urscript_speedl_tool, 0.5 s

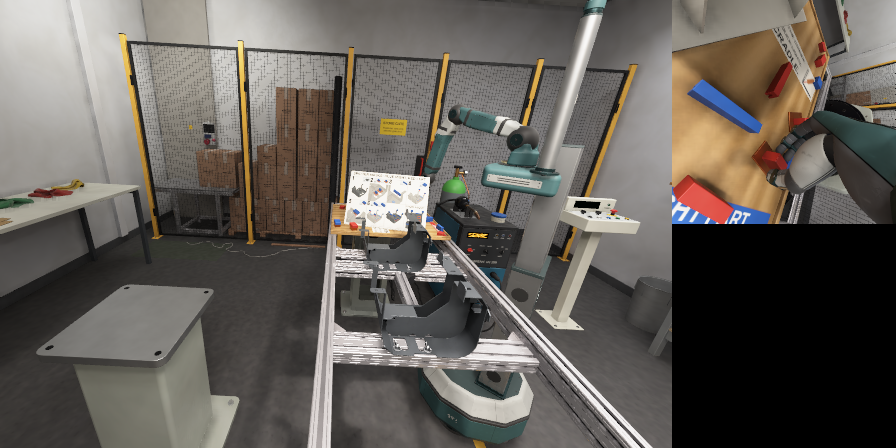R 502 472 1693, 32 88 36, -93 22 30, 24, tips 15 27 124, 21 66 125, 4 66 125. Base. Camera 517, 2 34 94, 100 -5 0

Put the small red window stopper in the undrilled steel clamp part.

speedl(in_tool([0.002, 0.000, 0.003, 0.00, 0.00, 0.00]), a=5)
rq_move(217)
set_thumb([0.002, 0.012, -0.002])
set_index([0.000, -0.005, -0.001])
set_middle([0.000, -0.002, 0.000])
set_base([0.000, 0.000, 0.000])
